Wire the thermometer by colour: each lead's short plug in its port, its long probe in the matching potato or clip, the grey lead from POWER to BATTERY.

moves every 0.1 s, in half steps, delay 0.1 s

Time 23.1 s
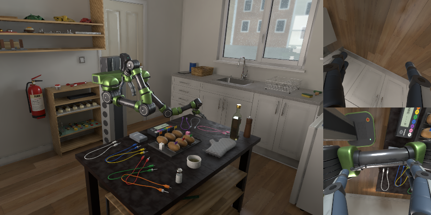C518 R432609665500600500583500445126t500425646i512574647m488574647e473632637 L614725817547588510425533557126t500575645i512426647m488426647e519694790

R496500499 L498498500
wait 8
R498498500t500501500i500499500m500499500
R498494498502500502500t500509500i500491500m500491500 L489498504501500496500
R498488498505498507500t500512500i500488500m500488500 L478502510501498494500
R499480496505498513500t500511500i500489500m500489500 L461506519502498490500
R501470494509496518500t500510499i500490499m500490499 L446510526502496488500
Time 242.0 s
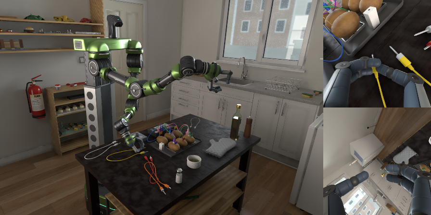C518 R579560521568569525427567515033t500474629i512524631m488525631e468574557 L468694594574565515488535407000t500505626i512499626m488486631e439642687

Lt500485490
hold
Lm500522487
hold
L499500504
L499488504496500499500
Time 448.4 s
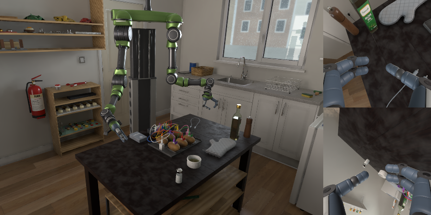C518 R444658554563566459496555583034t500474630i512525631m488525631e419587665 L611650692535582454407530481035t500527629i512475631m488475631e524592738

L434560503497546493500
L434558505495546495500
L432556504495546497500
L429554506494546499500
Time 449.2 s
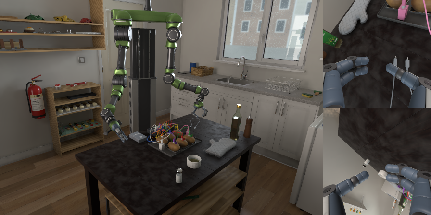C518 R444658553563566459496555583034t500474630i512525631m488525631e419587665 L585671693505576435412535534035t500527629i512475631m488475631e518592739

L424544511489544506500
L426542511486544507500
L428538512486542509500
L438532512488536510500
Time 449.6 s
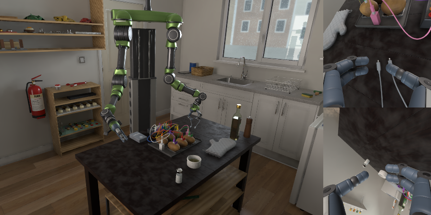C518 R444658553563566459496555583034t500474630i512525631m488525631e419587665 L573678694487571431421535551035t500527629i512475631m488475631e519592739

L449524510490528508500
L468514508495518505500
hold
hold
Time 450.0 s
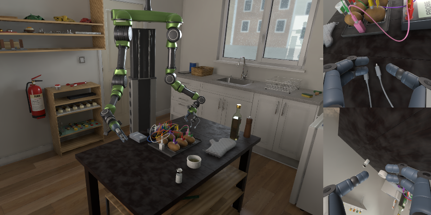C518 R444658553563566459496555583034t500474630i512525631m488525631e419587665 L565682695473566430429535561035t500527629i512475631m488475631e521592739

hold
L500500500
hold
hold
R502498502 L502500502
L502502500
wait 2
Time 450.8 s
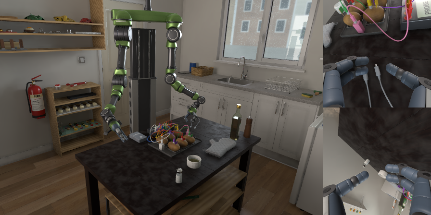C518 R444658554563566459496555583034t500474630i512525631m488525631e419587665 L564682695472566430429535561035t500527629i512475631m488475631e522592739

hold
L506512501498500502500t500496500i500504500m500504500
L510524500t500495500i500505500m500505500
L515534499t500495500i500505500m500505500
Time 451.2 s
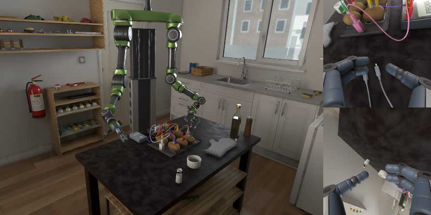C518 R444658554563566459496555583034t500474630i512525631m488525631e419587665 L565683695472566430429535561031t500525629i512477631m488477631e522592738

R502498502 L513538499t500499500i500501500m500501500
L510538500t500494497i500504498m500504498
L506536501t500498500i500502500m500502500
L502528502t500494497i500505498m500505498
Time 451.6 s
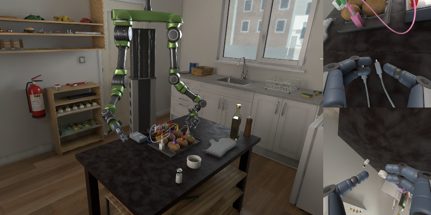C518 R445658554563566459496555583034t500474630i512525631m488525631e419587665 L567690695472565430429535561022t500520628i512481630m488481630e530592737

L502520502t500499502i500502501m500502501
L500512502t500497501i500504501m500504501
L500506500t500497502i500504501m500504501
L500504500t500496500i500505500m500505500
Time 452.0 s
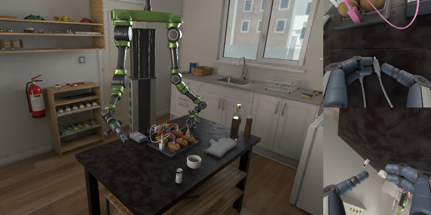C518 R444658554563566459496555583034t500474630i512525631m488525631e419587666 L567693695472565430429535561015t500516629i512485631m488484631e534592736

Lt500496501i500505500m500505500
Lt500496501i500505500m500505500
L500502502t500496501i500505500m500505500
Lt500501500i500505500m500499500
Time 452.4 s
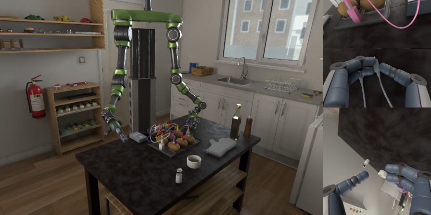C518 R444658554563566459496555583034t500474630i512525631m488525631e419587665 L568694695472565430429535561006t500512630i512490631m488488631e535592736

Lt500499499i500502500m500501500
Lt500491494i500505497m500508496
Lt500483488i500510492m500514492
Lt500480483i500514489m500519488
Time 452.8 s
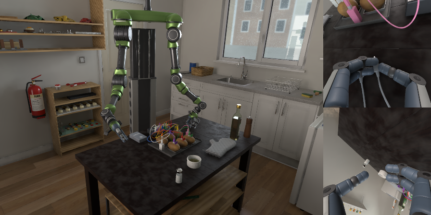C518 R444658554563566459496555583034t500474630i512525631m488525631e419587665 L567694695472565430429535561000t500509628i512495629m488488631e534592736

Lt500483486i500510492
Lt500485489i500508495m500521488
Li500507496
Lt500485490
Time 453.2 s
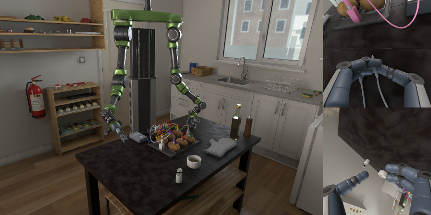C518 R444658554563566459496555583034t500474630i512525631m488525631e419587665 L567694695472565430429535561000t500506626i512501625m488487630e534592736

Lm500521487
L500494502498500500500
L500482500
L500464502496500499500t500486490
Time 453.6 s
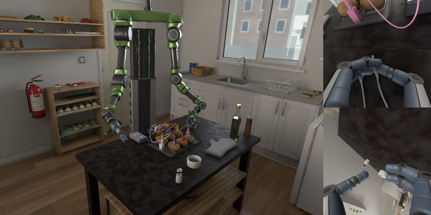C518 R444658554563566459496555583034t500474630i512525631m488525631e419587665 L567693695472565429429535561000t500506626i512501626m488487631e534592736

L500450502495502497500t500489493i500504497m500519488
L496434501498508491500t500493497i500501499m500516491
L493418496503514486500t500496500i500499501m500514493
L484414489508522481500t500496499m500514492
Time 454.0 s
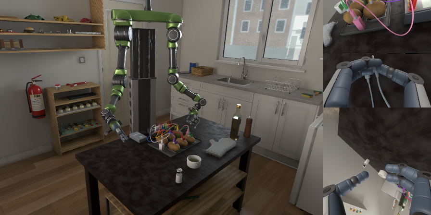C518 R445658554563566459496555583034t500474630i512525631m488525631e419587666 L567684695472565429432539562000t500506627i512500626m488487631e527592738

L473420482510530480500t500493496i500502498m500515490
L464430474510534480500t500490493i500504497m500517489
L459440471508538479500t500488492i500505496m500518488
L457448469506538479500t500486490i500507495m500520486
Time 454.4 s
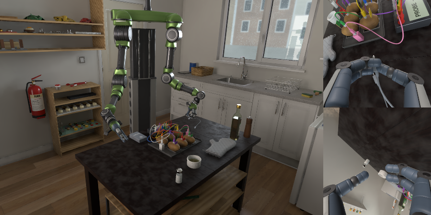C518 R444658554563566459496555583034t500474630i512525631m488525631e419587665 L563671691469573439449541575000t500507628i512499627m488487631e515592742

L457454471504538478500m500521485
L457460471503538476500t500490494i500504497m500518488
L457462471503538476500t500494497i500501499m500516489
L457466473503538476500t500497499i500499500m500514491
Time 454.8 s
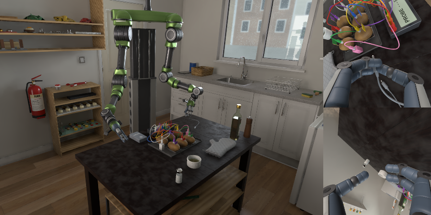C518 R444658554563566459496555583034t500474630i512525631m488525631e419587665 L555663686467580450474544586000t500506627i512500627m488487631e511591748

L459470473502536478500
L458474475502536478500
L458476475502538478500
L460478477503538476500
